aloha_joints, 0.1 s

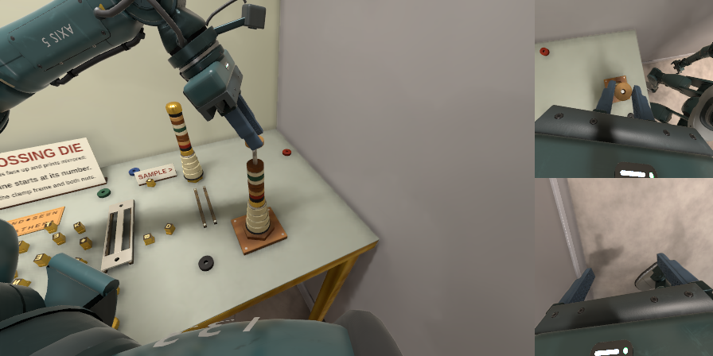R joints 2 20 -130 18 14 3 -122, -32 -372 320, -19 -5 -98, -81 58 13, 110. L joints 104 63 -75 120 -66 81 -6, 390 164 1090, 18 -46 -87, -93 -37 0, 30. Torso joints 341. Base. Head 21 42. Camera 107 30 1276, 69 27 -67, 36 -93 0
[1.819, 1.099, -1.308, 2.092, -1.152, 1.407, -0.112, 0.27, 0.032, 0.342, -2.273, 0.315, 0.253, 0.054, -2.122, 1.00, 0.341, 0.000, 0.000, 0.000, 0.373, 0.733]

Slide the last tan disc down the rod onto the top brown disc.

[1.815, 1.099, -1.310, 2.093, -1.157, 1.402, -0.112, 0.18, 0.032, 0.342, -2.273, 0.316, 0.253, 0.054, -2.122, 1.00, 0.341, 0.000, 0.000, 0.000, 0.372, 0.731]
